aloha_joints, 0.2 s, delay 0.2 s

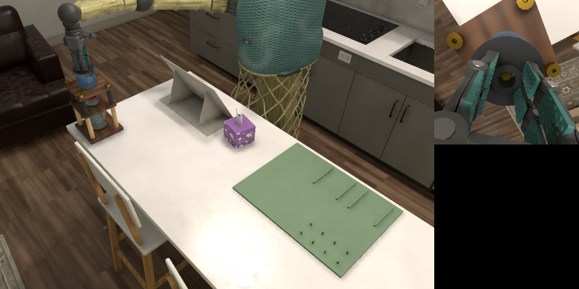R joints 98 27 97 50 89 102 71, 989 -269 377, 0 0 -100, 74 68 1, 32. Torso joints 761. Base. Camera 1579 1214 1250, -51 -53 -67, -72 69 1
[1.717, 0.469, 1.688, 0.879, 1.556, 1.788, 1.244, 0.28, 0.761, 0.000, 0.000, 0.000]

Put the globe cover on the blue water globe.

[1.693, 0.483, 1.680, 0.908, 1.555, 1.763, 1.257, 0.20, 0.761, 0.000, 0.000, 0.000]
